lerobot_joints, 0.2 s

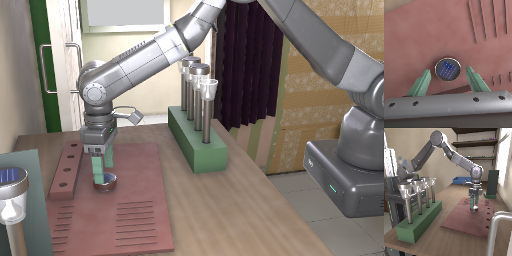R joints -2 62 57 0 61 15, 709 -45 57, 0 0 -100, 23 97 0, 70. Torso joints 455. Camera 629 818 527, -14 -91 -39, -99 14 1
{"j1.pos": -1.8, "j2.pos": 62.0, "j3.pos": 57.3, "j4.pos": 0.0, "j5.pos": 60.7, "j6.pos": 15.1, "grip.pos": 63, "t1.pos": 454.8}

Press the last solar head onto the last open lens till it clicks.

{"j1.pos": -1.8, "j2.pos": 63.6, "j3.pos": 57.2, "j4.pos": 0.0, "j5.pos": 59.2, "j6.pos": 15.1, "grip.pos": 63, "t1.pos": 454.8}
